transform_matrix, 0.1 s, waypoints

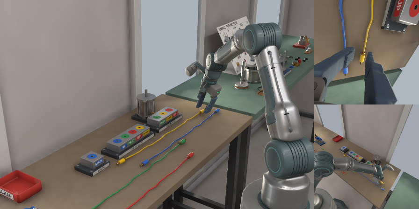R 395 -534 896, 28 -22 -93, 81 -47 35, 32. Camera 173 1267 1664, 21 -90 -39, -97 -23 0
matrix: 0.515 0.810 0.279 0.395 0.856 -0.468 -0.220 -0.534 -0.047 0.352 -0.935 0.896; gripper: 0.032

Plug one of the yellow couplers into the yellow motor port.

matrix: 0.517 0.809 0.281 0.395 0.855 -0.470 -0.221 -0.536 -0.047 0.354 -0.934 0.894
